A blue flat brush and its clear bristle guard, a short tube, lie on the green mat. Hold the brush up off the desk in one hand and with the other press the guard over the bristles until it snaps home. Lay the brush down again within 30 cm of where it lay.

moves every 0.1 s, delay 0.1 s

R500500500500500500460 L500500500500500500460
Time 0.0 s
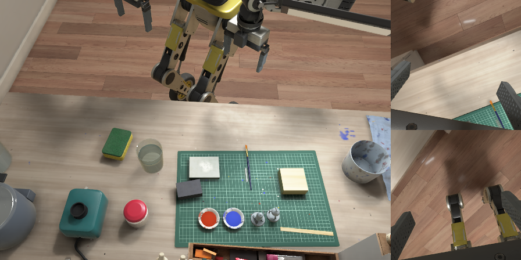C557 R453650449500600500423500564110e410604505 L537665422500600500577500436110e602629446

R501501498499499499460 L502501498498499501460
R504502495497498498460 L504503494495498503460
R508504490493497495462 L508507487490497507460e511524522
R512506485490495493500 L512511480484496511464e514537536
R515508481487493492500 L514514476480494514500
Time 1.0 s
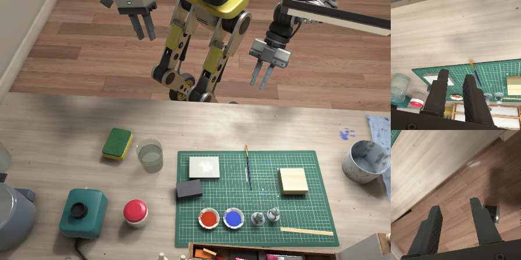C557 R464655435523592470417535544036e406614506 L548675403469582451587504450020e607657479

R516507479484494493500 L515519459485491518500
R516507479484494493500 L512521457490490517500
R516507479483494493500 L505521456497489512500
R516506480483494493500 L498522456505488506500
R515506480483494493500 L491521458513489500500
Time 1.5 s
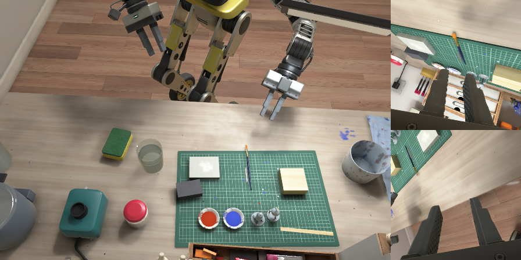C557 R473659423539575447419556520036e405624506 L554686381460562432591521465020e598671486

R515506480483495494500 L486519462520489494500
R515506480483495494500 L485515468522490490500
R515505481484496495500 L485511474521491488500
R513505483485497495500 L487509480519492488500
R511504486487497496500 L491507484516493489500
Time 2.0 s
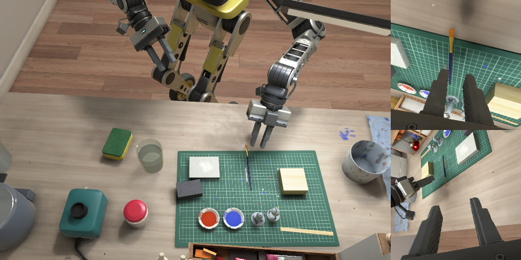C557 R481662413552552432425566494036e407637506 L546695363482586453598515489020e593662453

R509504487488498497500 L492506487515494491500
R508503489490498497500 L492505488513495492500
R506502492492499497500 L493503491509497494500
R504501495495499499500 L494501495505498496500
L497500498
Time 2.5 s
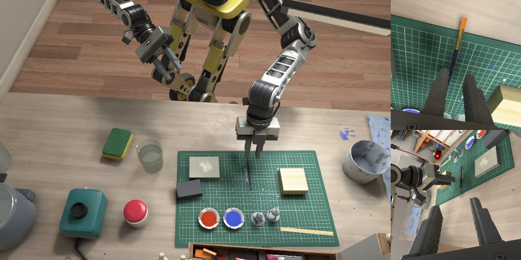C557 R486664407557536426430568478036e411645506 L542698357499596473600501500020e579655434

R500500500499500500500 L499500499501500500500
hold
hold
L499500500
L499502500500500500495
L499505499
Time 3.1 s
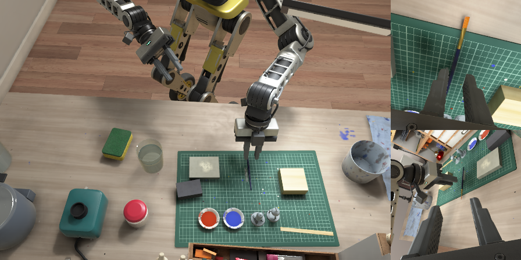C557 R486664407557534425429567477036e411646506 L541698357500597474600500501020e577656433

L499510498
L499516497
L499518498
L499515499
L500510500
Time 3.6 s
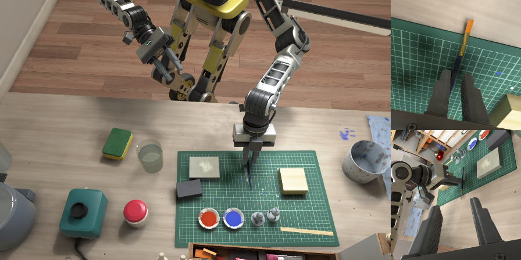C557 R486664407557535425429567477036e411646506 L541704356500597475600500501015e575658433

L500507500
L500505500
L500503500
hold
hold
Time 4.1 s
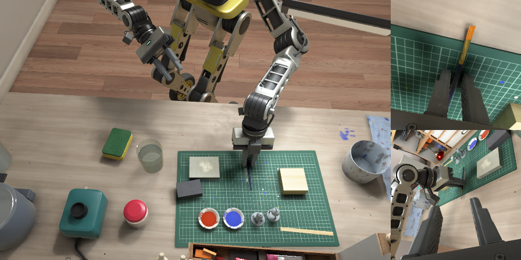C557 R486664407557534425429567477036e411646506 L541707356500597474600500501015e575659433

L500501500500500500497
L500501500500500500495
L500501500500500500496
hold
L500501500500500500497
hold
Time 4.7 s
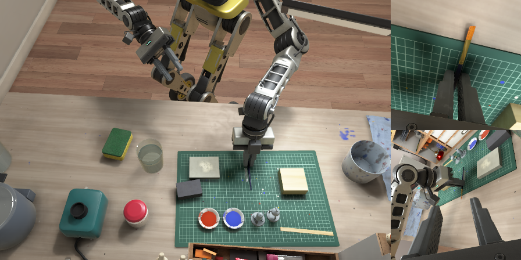C557 R486664407557534425429567477036e411646506 L541707356500597474600500501007e575659434

hold
L500500500
L500495500
L500489500500501500504
L499478500500502500500
L498471501500504500500
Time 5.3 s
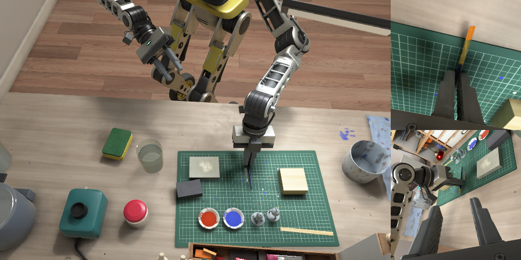C557 R486664407557535425429567477036e411646506 L541704356500597474600500500005e575658433

L492472506500513502500
L486478510499524504500e514488502
L481483514498533505500
L477487517497538506500
L476488518495540506500
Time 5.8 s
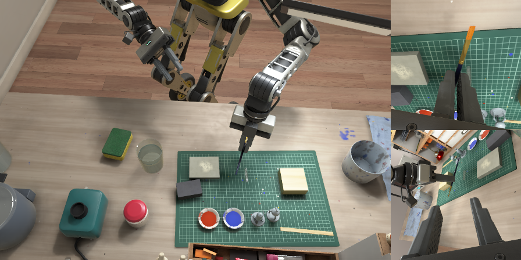C557 R486664407557534425429567477036e411646506 L534692361484596475592505461005e581653434

L476488518493541507500
L476488518490541507500
L475488519488540508500
L476488519486538508500
L477487518484537509500
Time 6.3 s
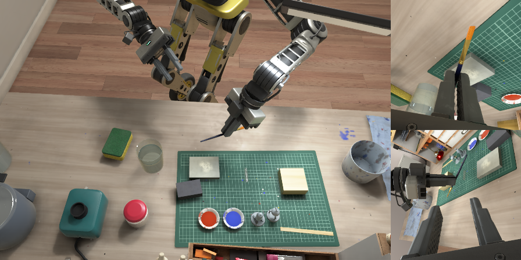C557 R486664407557535425429567477036e411646506 L521685371455587482540502408005e587651438

L476487518482537510500
L476487518480536510500e498516509
L477487518477534511500
R500500499 L477487519476532511500
R502502497 L478487518475530511500
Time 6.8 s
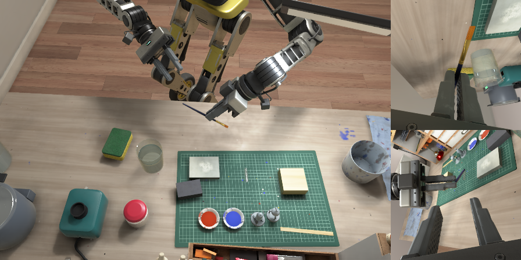C557 R486664407557535425429567477036e411646506 L509678381430571490480467408005e587658442

R505503494 L480487516476527511500
R509506488 L485491513481520509500
R513507483 L490494508488513506500
R515508481 L495497504494506503500
R515509481
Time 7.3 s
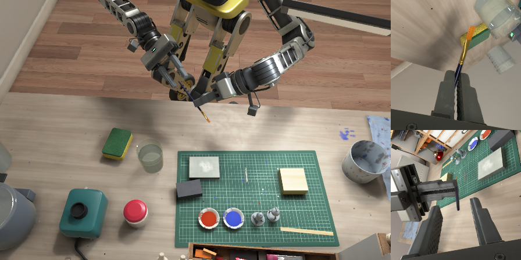C557 R490666401557534425430567477036e416645502 L500673387418557497458435437005e584665445

R514509481
R513508482
R510507486
R507505491
hold
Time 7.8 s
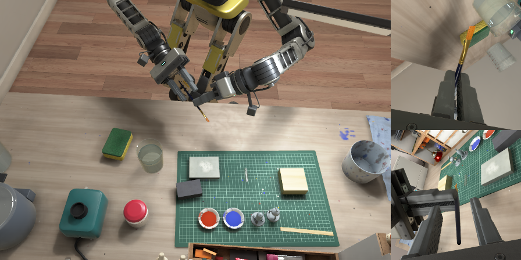C557 R497671392557535426430567477036e428645495 L500673388417556497458435437005e584665446

hold
hold
hold
R500500500500500500464
hold
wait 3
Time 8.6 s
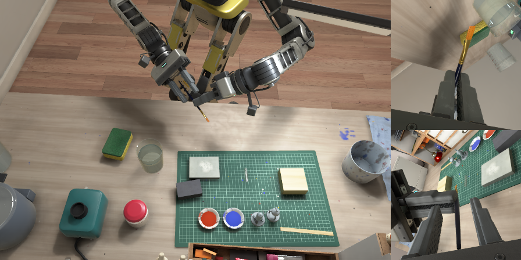C557 R497671392557534425430567477028e430645494 L500673388417556497458435437005e584665446

hold
hold
hold
L500501500500501500517
hold
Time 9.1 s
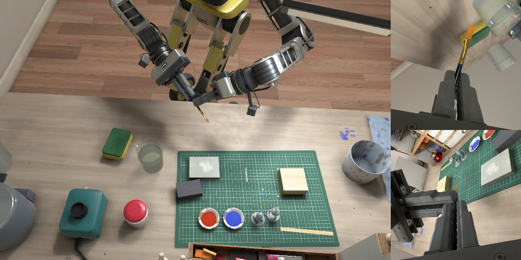C557 R497671391557535425429567477005e430645494 L500673388417556497458435437008e584665446

hold
hold
L502498499
L506496499
L514494497
L522493494498500498500
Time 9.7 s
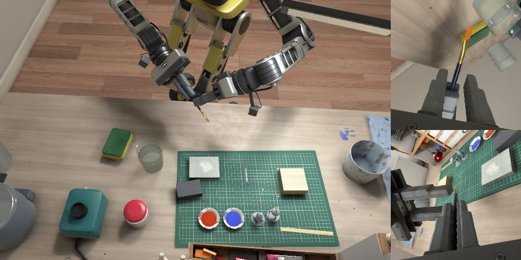C557 R498671392557534425430567477005e430645494 L502672387417556498457435438022e584665446

L526498488494501494500
L527507480489503487500
L526517472484505481500
L525523466480506476500
L524526463479507473500
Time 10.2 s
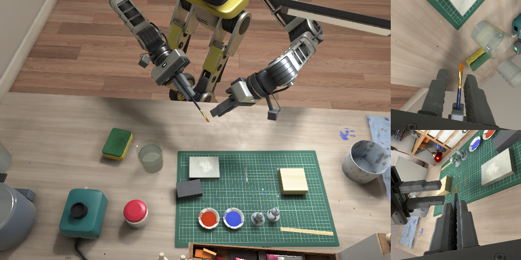C557 R498671392557535425430567477005e430645494 L516675377431572489440435453022e588658443

L525527463481509471500
L526527463483510470500
L527526463485510470500
L526524464487511470500
L524523466489511470500
